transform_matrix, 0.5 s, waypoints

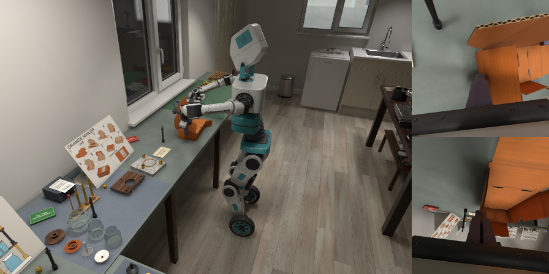R 531 -112 81, 2 86 -51, -100 4 3, 3. L 464 110 67, 12 -35 -93, -4 -94 35, 0. Base. Camera -145 1741 1064, 23 -83 -51, -96 -27 1
right matrix: -0.049 -0.999 0.022 0.531 -0.512 0.044 0.858 -0.112 -0.858 0.031 -0.513 0.081; gripper: 0.003
left matrix: 0.992 -0.038 0.124 0.464 0.008 -0.936 -0.351 0.110 0.129 0.350 -0.928 0.067; gripper: 0.000
base: 0.000 0.000 0.000

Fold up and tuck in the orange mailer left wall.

right matrix: -0.057 -0.998 0.018 0.529 -0.530 0.046 0.847 -0.111 -0.846 0.039 -0.532 0.070; gripper: 0.000
left matrix: 0.993 -0.035 0.114 0.466 0.023 -0.884 -0.468 0.123 0.117 0.467 -0.876 0.079; gripper: 0.040
